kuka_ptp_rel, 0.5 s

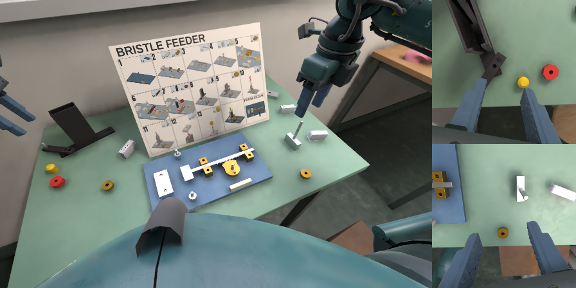R joints 94 66 -79 114 -83 103 26, 398 -299 982, 0 -1 -100, 39 -92 0, 52. L joints 99 58 -97 72 -71 88 -78, 525 372 941, -1 -26 -97, -100 4 0, 40. Torso joints 334. Base. Head -12 50. Camera 105 -16 1257, 63 -13 -77, -21 -98 0

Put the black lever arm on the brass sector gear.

R: PTP_REL {A1 -0.40, A2 0.15, A3 -0.22, A4 0.31, A5 -0.38, A6 -0.50, A7 0.07}
L: PTP_REL {A1 -9.75, A2 -9.63, A3 -1.95, A4 -17.20, A5 0.99, A6 -3.17, A7 -27.01}
SET_torso({t1 4.1})
